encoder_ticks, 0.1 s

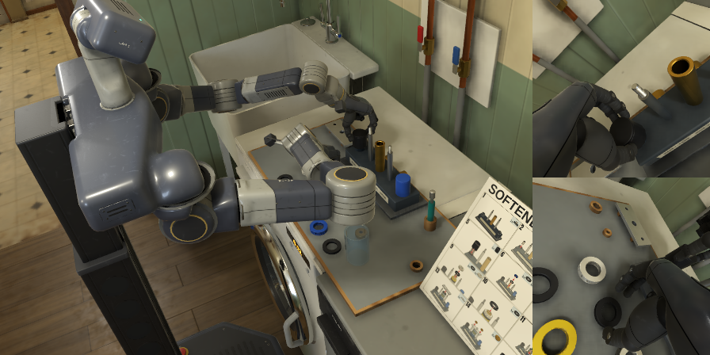R joints 13 82 -104 93 50 -51 56, 471 79 897, 0 0 -100, 77 64 0, 51, tips 15 14 125, 24 80 125, 6 80 125, -10 40 66, -21 39 59. L joints 27 65 -67 81 37 -78 39, 615 110 961, 0 0 -100, -100 9 0, 34, tips 15 -21 125, 24 -70 125, 6 -71 125, -10 -43 56, -22 -41 51. Torso joints 587. Base. Camera 44 -940 1839, 20 74 -64, 92 -37 -15
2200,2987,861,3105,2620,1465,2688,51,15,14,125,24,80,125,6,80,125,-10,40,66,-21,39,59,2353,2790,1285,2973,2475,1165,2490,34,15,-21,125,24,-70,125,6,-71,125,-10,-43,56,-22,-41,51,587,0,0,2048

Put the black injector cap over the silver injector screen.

2199,2986,861,3104,2620,1465,2688,51,15,13,124,23,80,125,6,81,125,-10,40,66,-22,40,59,2367,2792,1284,2968,2514,1195,2419,19,15,-34,122,23,-64,124,6,-64,123,-10,-42,56,-21,-41,51,588,0,0,2048
